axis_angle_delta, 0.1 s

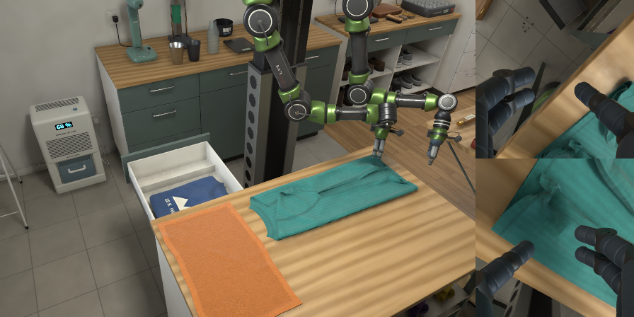R 341 251 889, 6 2 -100, 69 -72 3, 39, tips 0 -29 146, 12 27 147, -12 27 147. L 479 426 896, 5 6 -100, 59 -81 -2, 38, tips 0 28 145, 12 -27 147, -12 -27 147. Base. Camera 1254 -918 1901, -69 37 -62, 45 89 2

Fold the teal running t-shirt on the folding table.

right position: -1.3 0.5 0.2; rotation: -0.21 0.77 -0.60 4.9; gripper: 3.9; thumb: 0.0 0.0 0.0; index: 0.0 0.1 0.0; middle: 0.0 0.1 0.0
left position: -0.6 -0.4 0.1; rotation: -0.60 0.43 0.67 6.2; gripper: 3.8; thumb: 0.0 0.1 0.0; index: 0.0 -0.1 0.0; middle: 0.0 -0.1 0.0
base: 0.0 0.0 0.0
